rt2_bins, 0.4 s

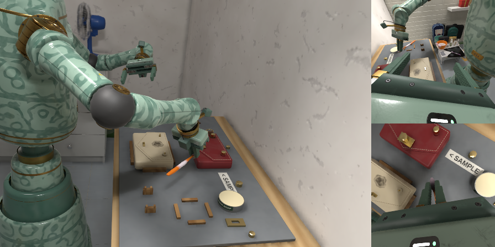R 513 -304 879, 39 28 -88, 59 -81 1, 11. L 385 42 1030, -34 -89 -31, -87 42 -26, 110. Base. Camera 104 -1114 1396, 37 83 -41, 93 -35 12

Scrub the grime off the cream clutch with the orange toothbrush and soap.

0 92 197 127 128 128 134 255 128 128 128 128 128 128 0 128 128 128
